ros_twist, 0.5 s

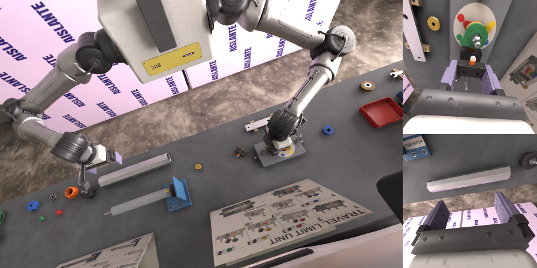R 316 -371 223, 0 0 -100, 0 -100 0, 94. L 418 264 103, -1 0 -100, 100 0 -1, 48. Base. Camera 659 24 851, -46 -3 -89, 28 94 -18

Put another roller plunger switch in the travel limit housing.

right_twist: {linear: {x: 0.000, y: 0.000, z: 0.000}, angular: {x: 0.00, y: 0.00, z: 0.00}}
right_gripper: {position: 0.094}
left_twist: {linear: {x: 0.001, y: 0.000, z: -0.024}, angular: {x: 0.00, y: 0.00, z: 0.00}}
left_gripper: {position: 0.039}
cmd_vel: {linear: {x: 0.000, y: 0.000}, angular: {z: 0.000}}
